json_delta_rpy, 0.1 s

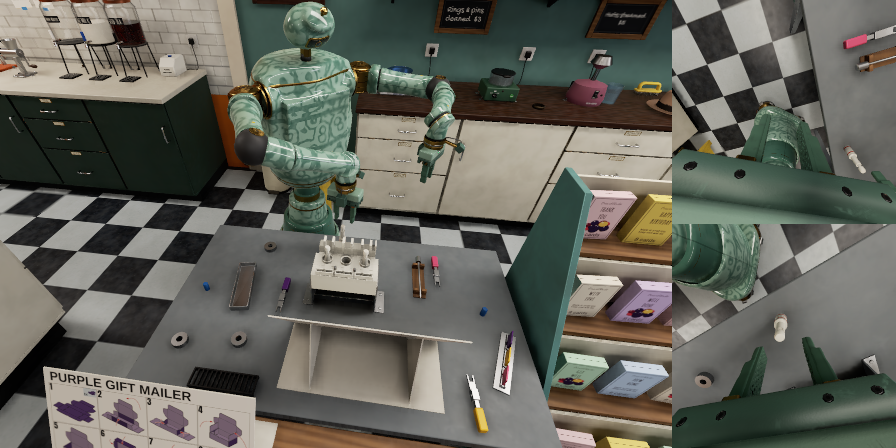R 408 -105 147, 0 0 -100, 87 49 0, 46. L 491 199 237, 0 -1 -100, 25 -97 0, 34. Base. Camera 1063 -657 858, -59 47 -66, 61 79 1

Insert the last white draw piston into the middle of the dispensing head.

{"right": {"position": {"x": -0.4, "y": 0.5, "z": -0.7}}}
